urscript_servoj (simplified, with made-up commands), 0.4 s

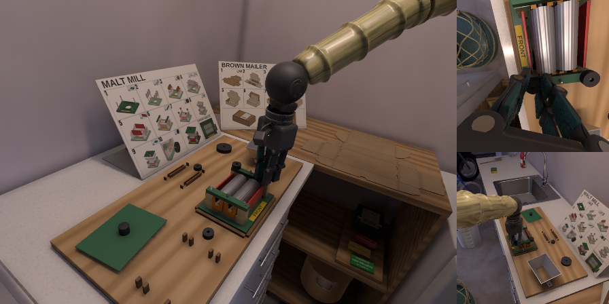R joints 140 36 35 115 -58 -59 167, 662 -197 1015, 0 0 -100, 90 -44 0, 20. Torso joints 612. Base. Camera 519 312 1363, 40 -77 -50, -86 -50 9
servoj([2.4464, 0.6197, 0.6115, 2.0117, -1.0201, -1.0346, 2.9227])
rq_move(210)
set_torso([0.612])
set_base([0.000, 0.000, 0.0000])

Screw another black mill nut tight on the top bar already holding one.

servoj([2.3967, 0.6680, 0.6899, 2.0099, -1.0800, -1.1026, 2.4377])
rq_move(183)
set_base([0.000, 0.000, 0.0003])
